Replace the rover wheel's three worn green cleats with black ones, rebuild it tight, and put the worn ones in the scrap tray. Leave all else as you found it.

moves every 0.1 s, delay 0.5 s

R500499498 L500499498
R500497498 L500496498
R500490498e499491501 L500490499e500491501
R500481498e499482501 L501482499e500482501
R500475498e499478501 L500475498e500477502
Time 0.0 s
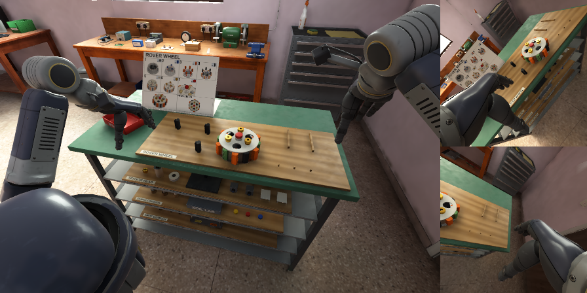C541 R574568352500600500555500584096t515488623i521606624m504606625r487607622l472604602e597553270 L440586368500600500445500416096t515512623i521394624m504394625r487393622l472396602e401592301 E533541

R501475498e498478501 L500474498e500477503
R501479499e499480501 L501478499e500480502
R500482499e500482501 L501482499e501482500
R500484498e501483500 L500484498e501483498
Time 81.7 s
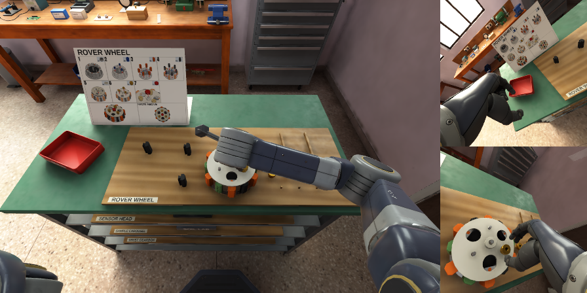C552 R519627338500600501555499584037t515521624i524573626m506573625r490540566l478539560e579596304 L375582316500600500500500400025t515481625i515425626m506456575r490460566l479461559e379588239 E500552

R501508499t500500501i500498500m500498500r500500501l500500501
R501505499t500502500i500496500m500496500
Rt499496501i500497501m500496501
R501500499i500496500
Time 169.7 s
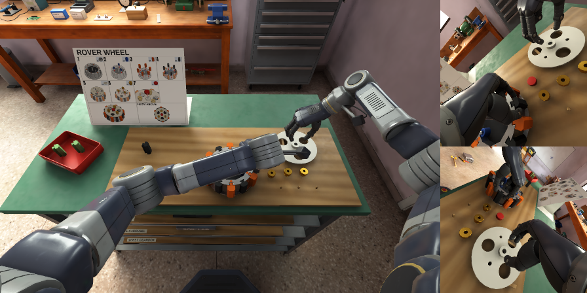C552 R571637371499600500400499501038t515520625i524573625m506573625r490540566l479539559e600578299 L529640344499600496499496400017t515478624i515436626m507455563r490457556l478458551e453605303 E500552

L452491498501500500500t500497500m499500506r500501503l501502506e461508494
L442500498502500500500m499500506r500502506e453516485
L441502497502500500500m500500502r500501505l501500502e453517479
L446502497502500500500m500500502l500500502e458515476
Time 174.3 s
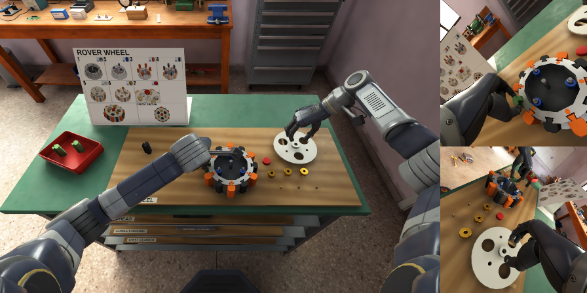C552 R571637371499600500400499501038t515520625i524573625m506573625r490540566l479539559e600578299 L488635344500600500499500400008t515471624i515438625m507456564r490459557l478459551e421614287 E500552

L482481501500498500500
L464489503500495500500
L448497505500492500500
L440501505500491500500e472507472
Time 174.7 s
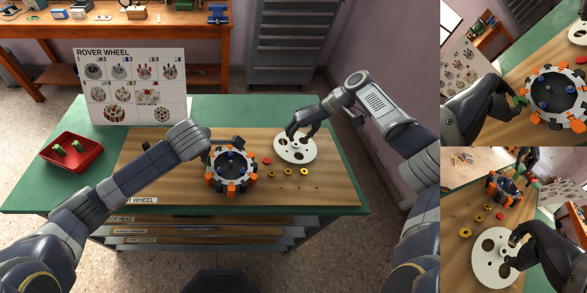C552 R571637371499600500400499501038t515520625i524573625m506573625r490540566l479539559e600578299 L488625344500600500499500400009t515471624i515438625m507455563r490457556l478458551e422610293 E500552

L439501505500491500500e473505471
L440501506500491500500e477504472
L440501505500491500500e481504473
L440501505500491500500e484502475
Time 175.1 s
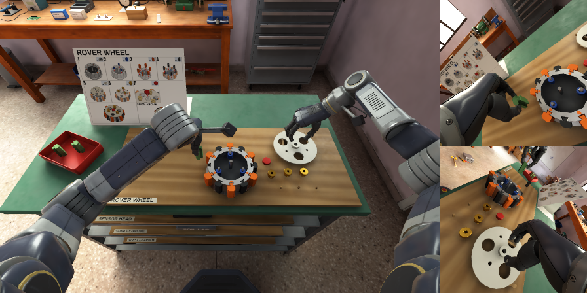C552 R571637371499600500400499501038t515520625i524573625m506573625r490540566l479539559e600578298 L479617345499600500503500400008t515471624i515438625m507455563r490457556l478458551e418608293 E500552

L440501506500491500500e486500478
L440501506500491501500e488499481
L440500505500491501500e489498484
L440500505500491500500e489496487
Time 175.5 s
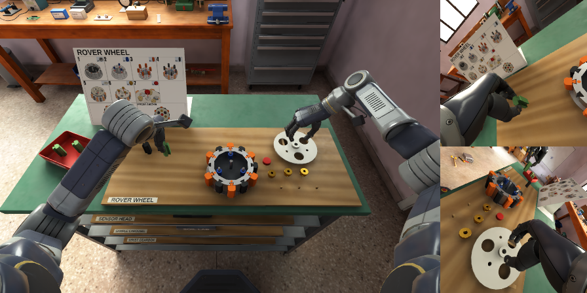C552 R571637371499600500400499501038t515520625i524573625m506573625r490540566l479539559e600578299 L453618348500600500517500401008t515471624i515438625m507455563r490457556l478458551e407610281 E500552

L440501506500491500500e489494490
L441501506500491500500e489493492
L441500505501491501500e490492495
L441500505501491501500e490491497
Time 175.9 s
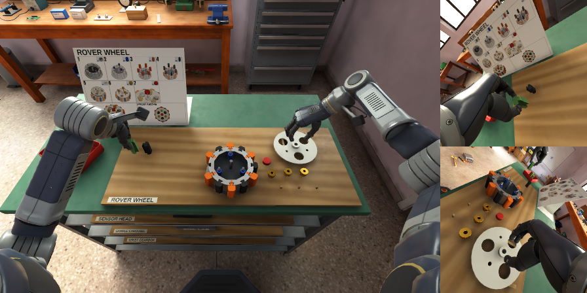C552 R571637371499600500400499501038t515520625i524573625m506573625r490540566l479539559e600578299 L423618351500600500532500405008t515471624i515438625m507455563r490457556l478458551e399611268 E500552

L442501505501491501500e490489500
L451506504500492500500
L463511503500494500500
L480513502501497501500
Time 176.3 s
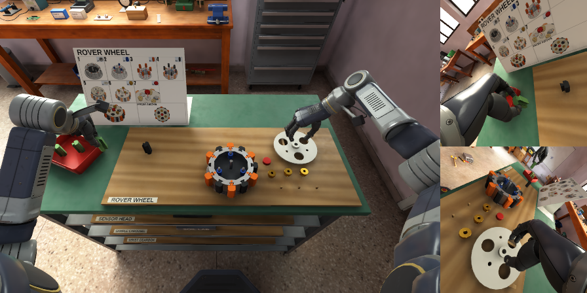C552 R571637371499600500400499501038t515520625i524573625m506573625r490540566l479539559e600578299 L400619354500600499543499410008t515471624i515438625m507455563r490457556l478458551e396609265 E500552

L494512500
L500507499
L501503499
hold
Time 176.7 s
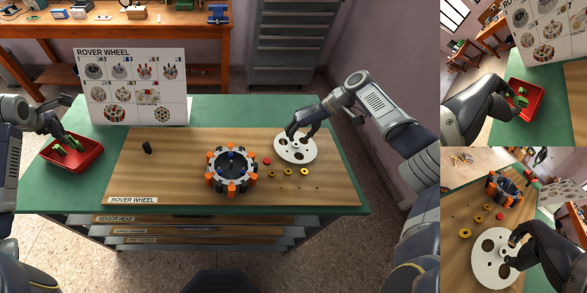C552 R571637371499600500400499501038t515520625i524573625m506573625r490540566l479539559e600578299 L375620356500600499555499416008t515471624i515438625m507455563r490457556l478458551e392604264 E500552

hold
hold
hold
hold
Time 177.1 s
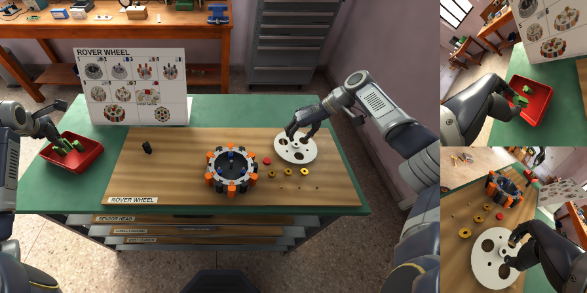C552 R571637371499600500400499501038t515520625i524573625m506573625r490540566l479539559e600578299 L370625357500600500557500418008t515471624i515438625m507455563r490457556l478458551e393606264 E500552

L502498498
hold
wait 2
L499506500
L497514500
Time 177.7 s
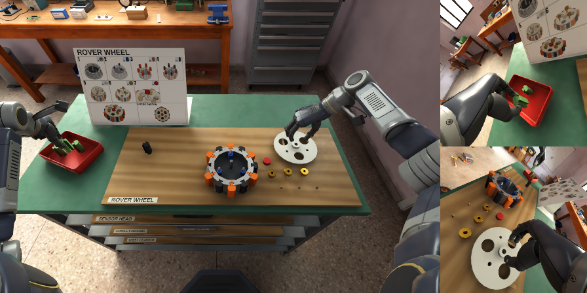C552 R571637371499600500400499501038t515520625i524573625m506573625r490540566l479539559e600578299 L370626357500600500557500418008t515471624i515438625m507455563r490457556l478458551e393606264 E500552

L496523499
L496530498e506508494
L498531499
L500526499
